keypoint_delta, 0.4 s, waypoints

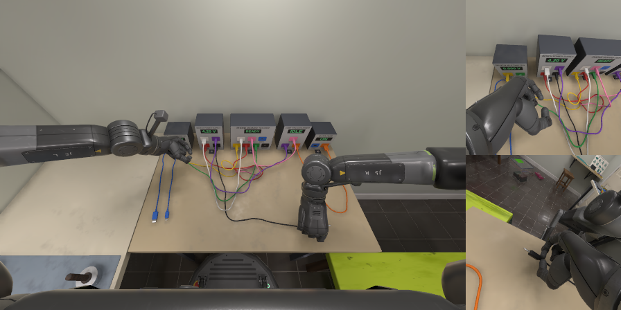R 253 565 144, 14 99 4, -9 6 -99, 0, tips 17 37 107, 21 52 109, 6 44 68, -10 41 60, -22 40 55. L -146 471 357, 66 74 -16, 16 -34 -92, 8, tips 18 -30 107, 18 -64 108, 7 -43 74, -10 -40 66, -21 -39 59. Base. Head 0 50. Camera 1384, 0 79 61, 100 0 0

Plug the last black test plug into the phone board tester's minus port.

R500491500500499504499500495t501512493i500488492m500501498r500501498l501501499 L500500500500500500500500500t500501500i499499500m500500499r500500500l500500500
